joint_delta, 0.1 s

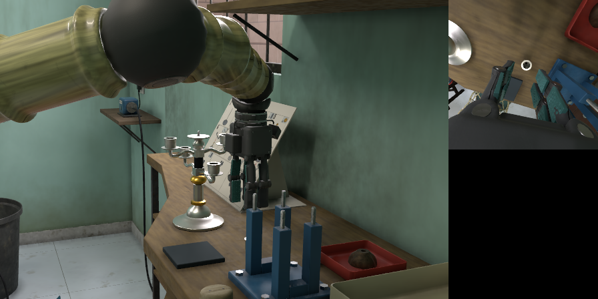R joints 113 39 66 98 -73 -79 -130, 776 -162 944, -1 0 -100, 6 -100 0, 45. Torso joints 562. Camera 282 -1122 1259, 41 89 -20, 91 -41 1

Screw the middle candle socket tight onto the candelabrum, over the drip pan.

R471504491502470525512500
